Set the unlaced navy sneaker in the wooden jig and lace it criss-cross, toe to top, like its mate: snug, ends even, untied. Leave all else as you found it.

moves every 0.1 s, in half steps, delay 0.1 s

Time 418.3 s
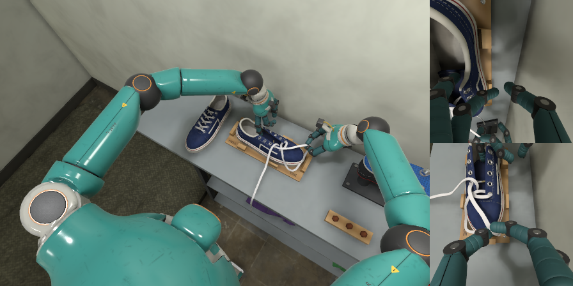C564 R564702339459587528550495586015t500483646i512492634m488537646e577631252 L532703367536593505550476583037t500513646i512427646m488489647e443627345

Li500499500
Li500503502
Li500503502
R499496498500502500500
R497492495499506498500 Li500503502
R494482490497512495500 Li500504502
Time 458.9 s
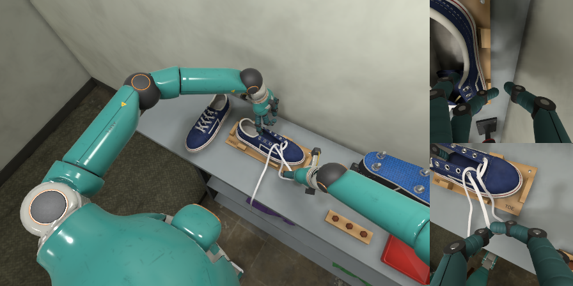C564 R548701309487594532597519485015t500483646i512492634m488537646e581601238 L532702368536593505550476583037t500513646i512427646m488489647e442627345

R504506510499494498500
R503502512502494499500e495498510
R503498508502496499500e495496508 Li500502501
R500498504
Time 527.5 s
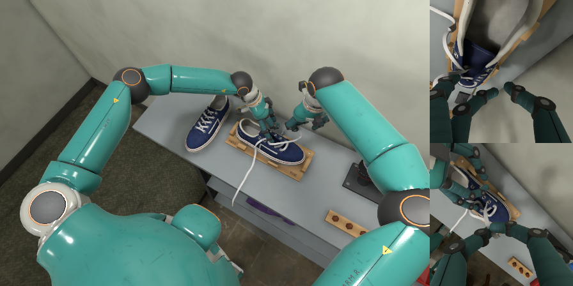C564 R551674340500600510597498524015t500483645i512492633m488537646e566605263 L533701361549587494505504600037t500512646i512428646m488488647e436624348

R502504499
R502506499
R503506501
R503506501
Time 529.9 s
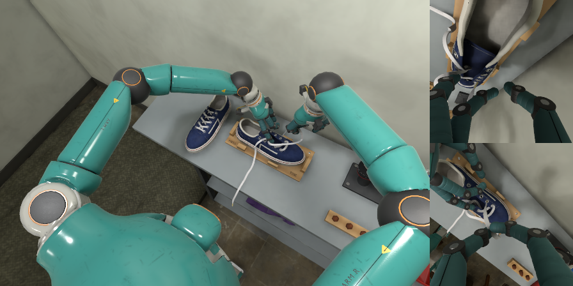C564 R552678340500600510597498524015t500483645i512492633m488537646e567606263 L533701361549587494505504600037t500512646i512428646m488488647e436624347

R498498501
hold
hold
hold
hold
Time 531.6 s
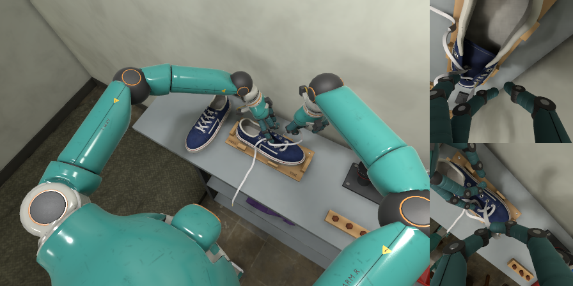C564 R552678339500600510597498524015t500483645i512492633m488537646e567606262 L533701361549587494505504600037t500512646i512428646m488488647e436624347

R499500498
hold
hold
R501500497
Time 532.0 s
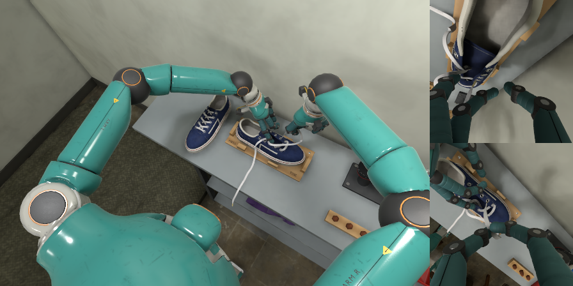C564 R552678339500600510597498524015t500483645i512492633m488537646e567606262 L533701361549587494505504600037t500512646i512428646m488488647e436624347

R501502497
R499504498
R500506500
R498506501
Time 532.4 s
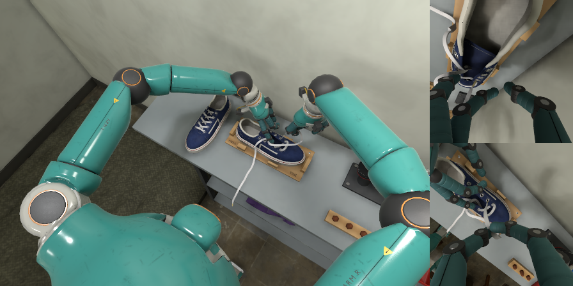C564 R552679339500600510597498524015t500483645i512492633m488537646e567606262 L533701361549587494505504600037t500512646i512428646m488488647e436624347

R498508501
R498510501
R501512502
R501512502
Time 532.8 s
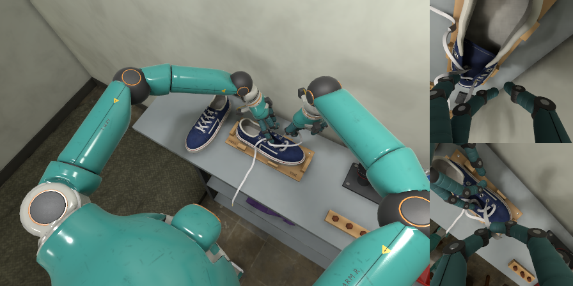C564 R551681339500600510597498524015t500483645i512492633m488537646e567607262 L533701361549587494505504600037t500512646i512428646m488488647e436624347

R498510501
R498506501
hold
hold
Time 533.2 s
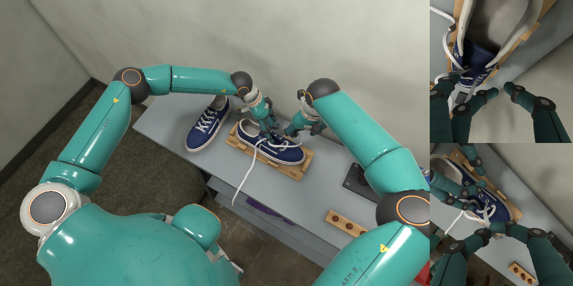C564 R551682339500600510597498524015t500483645i512492633m488537646e567608263 L533701361549587494505504600037t500512646i512428646m488488647e436624347

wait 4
R502502499496500505500
R503504498492502510500
R505508497484504515500
R507512496480506520500
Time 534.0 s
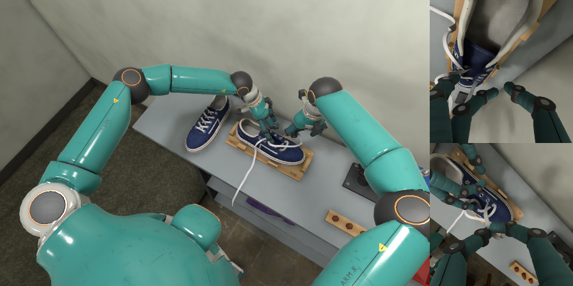C564 R552683339495600506597504523015t500483645i512492633m488537646e566611264 L533701361549587494505504600037t500512646i512428646m488488647e436624347

R507514496479506523500
R510514494481504522500
R516520488487500517500
R523526483496494512500 L500498500
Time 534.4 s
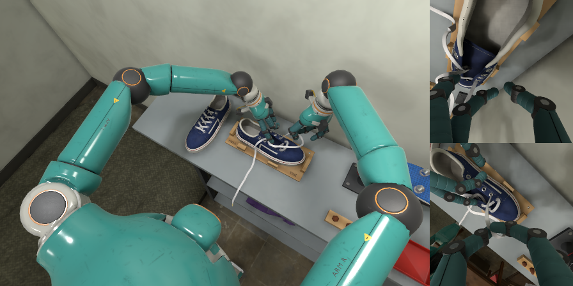C564 R553686337479597491596522517015t500483645i512492633m488537646e563618269 L533701361549587494505504600037t500512646i512428646m488488647e436624347

R530530483504488507500 L500494500
R535530487509484504500 L498488501
R536532496514480500500e515512486 L496480505501502502500
R534530509518476498500e507512493 L493476512503504505500
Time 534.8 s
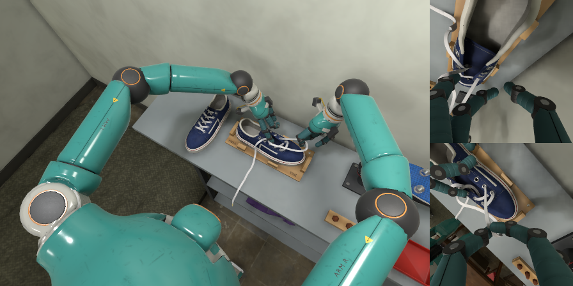C564 R560692334475596493592526528015t500483645i512492633m488537646e566623266 L532699361548587494505504600037t500512646i512428646m488488647e436622348

R532528517519474497500 L488480522508510512500
R529530524520472494500 L482490531509514518500
R527524531522472493500 L484496534510516520500
R521518534523474495500 L486504530509516518500
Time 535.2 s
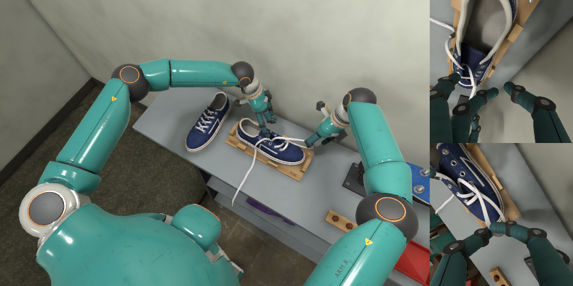C564 R567698338478598502585518549015t500483645i512492633m488537646e566627266 L529695367539592496513499599037t500512646i512428646m488488647e439620346

R514512534525476494500 L490518518506510513500
R511508529525478491500 L495530510504504507500
R504504521522484490500 L498536504
R498500515516488492500 L500532500
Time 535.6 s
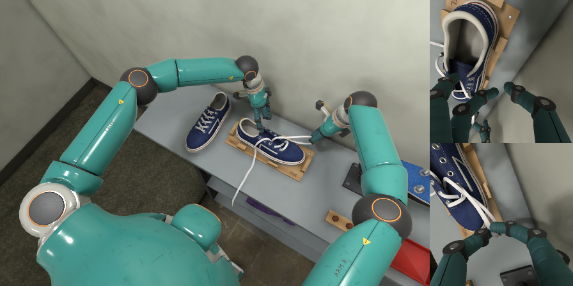C564 R570701345482597516576504565015t500483645i512492633m488537646e567628264 L527700371532595497519497598037t500512646i512428646m488488647e443624345

R492496510502496499500 L500526500
R492494505489502505500 L500522500
R490496504485504507500 L500516500
R494498502487502506500 L500510500
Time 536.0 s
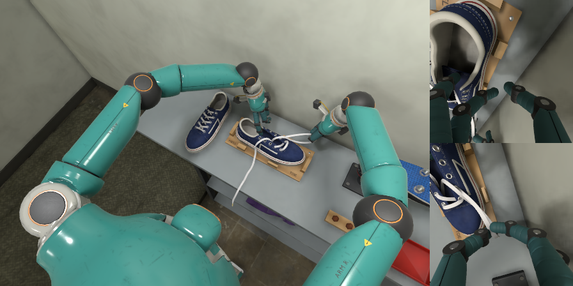C564 R568700347482597514574504567015t500483645i512492633m488537646e563629268 L527705370532595497519497598037t500512646i512428646m488488647e443627344

R496498500 Li500500501
L500502500i500501501
Li500502501
Li500502501
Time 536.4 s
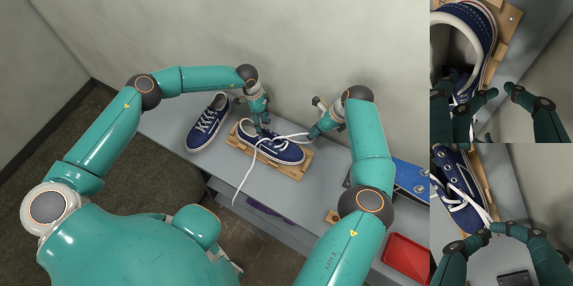C564 R568700347480597510575509566015t500483645i512492633m488537646e561630270 L527706370532595497519497598037t500512646i512428647m488488647e443627344

hold
Li500501500
Li500500499
Li500498498
Li500497498
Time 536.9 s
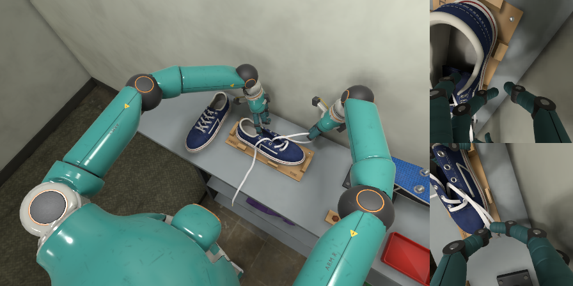C564 R568700347480597510575508566015t500483645i512492633m488537646e561630270 L527706370532595497519497598037t500512646i512428646m488488647e444627344

Li500497499
hold
Li500502502
hold
Li500504502
R497496499 Li500504502
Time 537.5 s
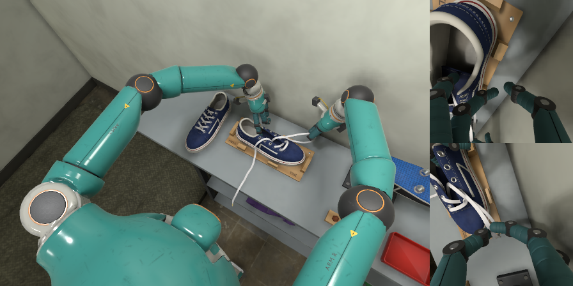C564 R568700347480597510575508566015t500483645i512492633m488537646e561630270 L527706370532595497519497598038t500512646i512427647m488488647e444627344

R496492500 Li500504501
R491484501500502500500 Li500502500
R486478500 Li500499499
R482476502499500498500 Li500497498
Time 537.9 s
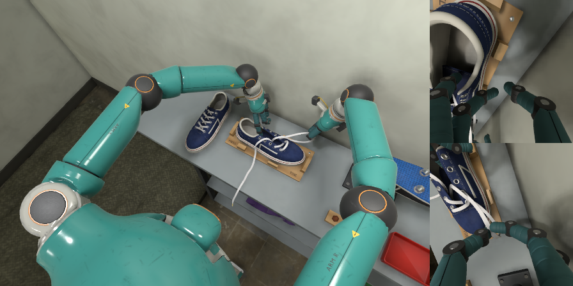C564 R566698347480597510575509565015t500483645i512492633m488537646e562628269 L527706370532595497519497598036t500512646i512430647m488488647e443627344

R479478501498500497500 Li500496498
R473484503493502497500 Li500496498
R472492501489504498500 Li500496499
R476498503486504497500 Li500500501
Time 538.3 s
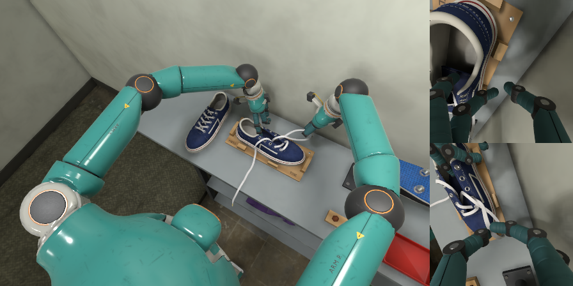C564 R561693347482598507576509564015t500483645i512492633m488537646e560625271 L527706370532595497519496598038t500512646i512426645m488488647e443627344

R482500502486502500500 Li500502501
R488500500491502501500 Li500506502
Li500507503
Li500508503
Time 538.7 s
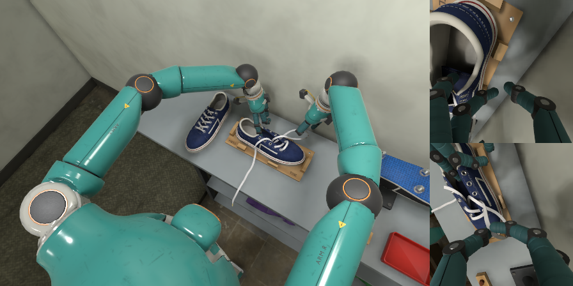C564 R558693348482598500577514562015t500483645i512492633m488537646e555626275 L527706370532595497519497598037t500512646i512427646m488488647e444627344

Li500506502
Li500503501
Li500498499
Li500494497
Li500493497
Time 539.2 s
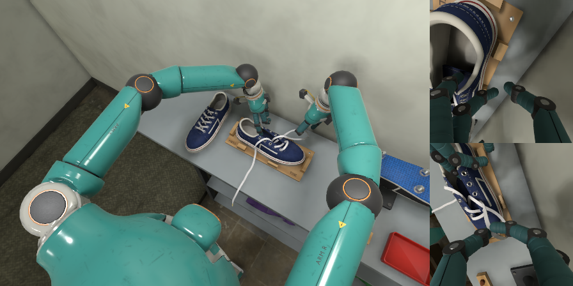C564 R558693347482598500577514562015t500483645i512492633m488537646e555626275 L527706370532595497519497598035t500512646i512432648m488488647e444627344

Li500492497
hold
Li500498500
Li500503501
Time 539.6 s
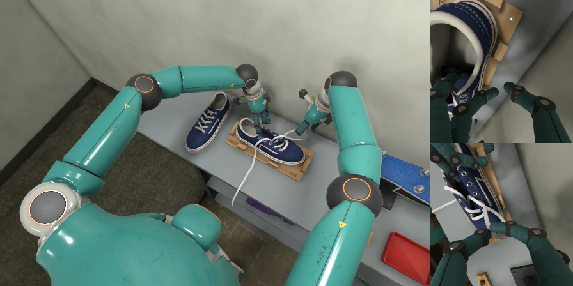C564 R558693347482598500577514562015t500483645i512492633m488537646e555626275 L527706370532595497519497598039t500512646i512424645m488488647e444627344

Li500507503
R503502498 Li500509503
R508506495502500503500 Li500509503
R517510489504500507500
R524514485504500510500e524504482 Li500503501
R523518481504502510500e527504478 Li500498499
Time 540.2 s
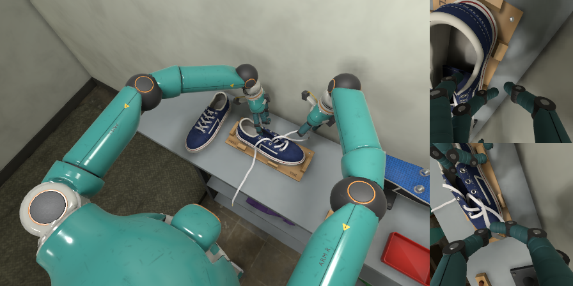C564 R560695346479598502577515562015t500483645i512492633m488537646e559627272 L527706370532595497519497598035t500512646i512432648m488488647e443627344

R519520478503504508500e529508475 Li500493498
R515522476500506507500e527510476 Li500491497
R512526474497508507500 Li500491497
R505520478493510507500 Li500494497
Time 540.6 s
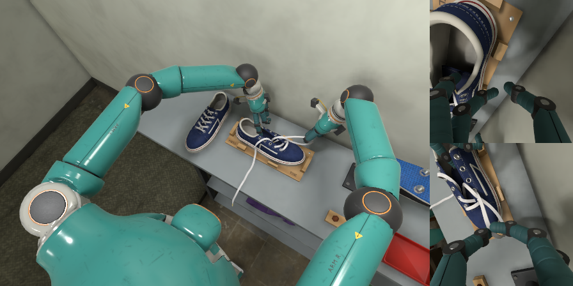C564 R564700341474596504578519560015t500483645i512492633m488537646e564629267 L527706370532595497519497598038t500512646i512425646m488488647e443627345

R498512482488512508500 Li500499499
R492506491490508506500 Li500502500
R492498498492504503500 Li500505502
R494496502 Li500507503
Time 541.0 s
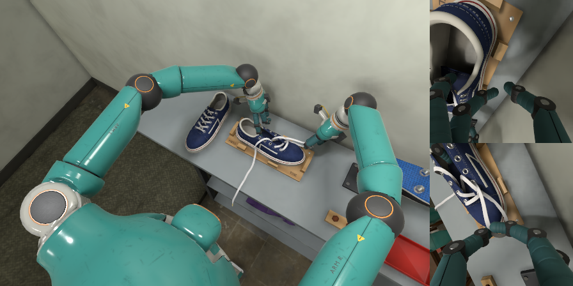C564 R564702338469595499581527553015t500483645i512492633m488537646e563631268 L527706370532595497519497598039t500512646i512423645m488488647e443627345

R496498500
Li500507503
Li500506502
hold
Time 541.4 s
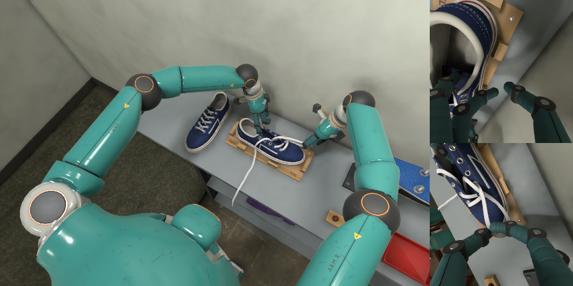C564 R563701338469595498581527552015t500483645i512492633m488537646e563630268 L527706370532595497519497598036t500512646i512429647m488488647e443627345

Li500501500
Li500497499
Li500493498
Li500492497
Li500492497
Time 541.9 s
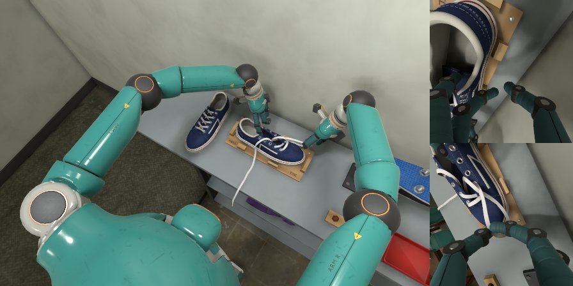C564 R563701338469595498581527552015t500483645i512492633m488537646e563630268 L527706370532595497519497598038t500512646i512426646m488488647e443627345

hold
Li500501500
Li500504501
Li500505502
R500502496500504500500 Li500508503
R498504489498508501500 Li500508503
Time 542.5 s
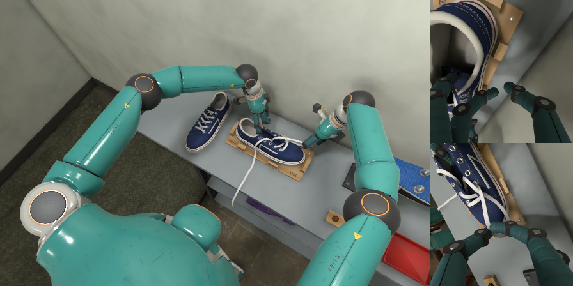C564 R563701338469595498581527552015t500483645i512492633m488537646e564630268 L527706370532595497519497598038t500512646i512425646m488488647e443627345

R497506481497516502500 Li500509503
R496508474496524505500 Li500506502
R489506471494528506500 Li500501501
R484502475494530506500 Li500496499
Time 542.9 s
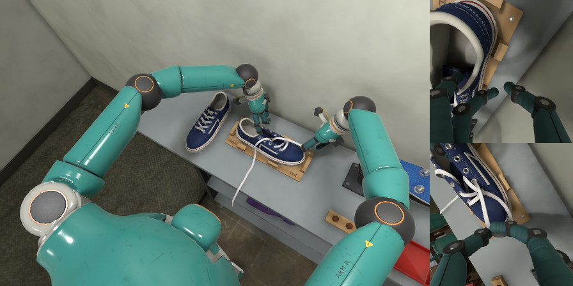C564 R562703333467594500587530540015t500483645i512492633m488537646e570629261 L527706370532595497519497598035t500512646i512432648m488488647e443627345

R484494486495524503500 Li500492497
R486486500497514502500
R484478512497506499500 Li500494497
R485474517496502498500 Li500496498
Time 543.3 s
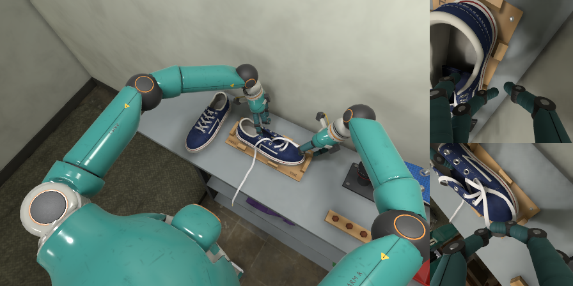C564 R558701331465594503591533525015t500483645i512492633m488537646e572627259 L527706370532595497519497598038t500512646i512426646m488488647e443627345

R484478520495498496500 Li500498499
R483482522496496493500 Li500502501
R485488521497494495500
R489494516498496497500 Li500505502
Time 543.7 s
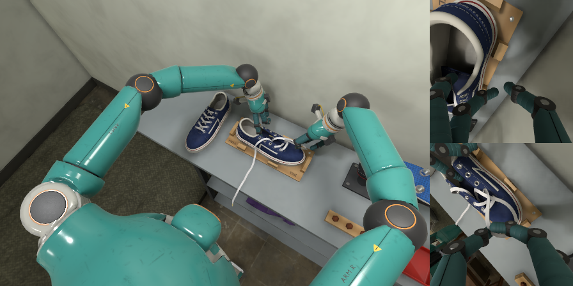C564 R555697335468595500592531525015t500483645i512492633m488537646e569625263 L527706370532595497519497598039t500512646i512424645m488488647e443627345

R494498509498498497500 Li500507503
Li500507503
Li500507503
R500502500 Li500504501
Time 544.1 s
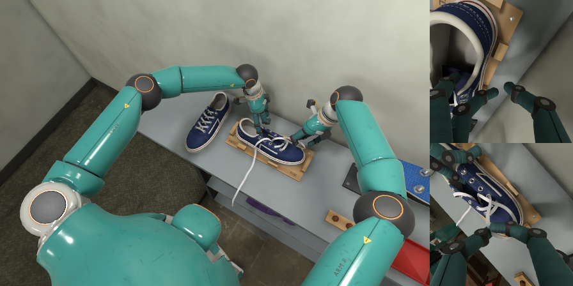C564 R554696337470595498592529527015t500483645i512492633m488537646e565625266 L527706370532595497519497598036t500512646i512430648m488488647e443627345

Li500500499
Li500497498
Li500495498
Li500491497
